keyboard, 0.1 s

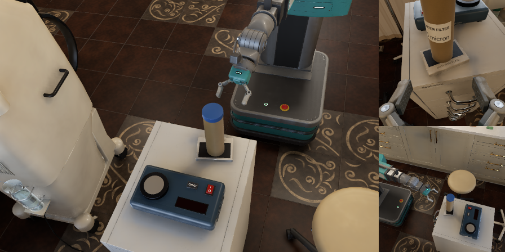R 42 750 642, -41 44 -80, -89 1 45, 70. Camera 860, -9 80 59, 99 11 0

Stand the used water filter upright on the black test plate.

esc
